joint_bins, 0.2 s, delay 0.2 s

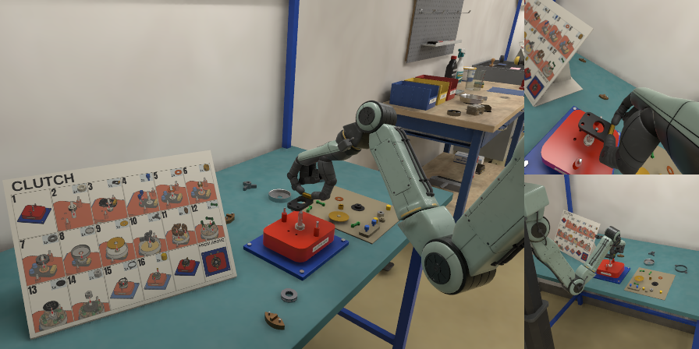R joints 29 17 115 22 -98 -12, 594 -165 138, 3 15 -99, 100 -7 2, 12, tips 23 35 129, 23 76 130, 8 54 76, -14 51 67. Torso joints 681. Base. Camera 134 635 587, 56 -73 -39, -79 -61 3

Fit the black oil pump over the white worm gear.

128 122 120 128 141 123 0 128 128 128 128 128 128 128 128 128 128 128 128 128 128 128 128
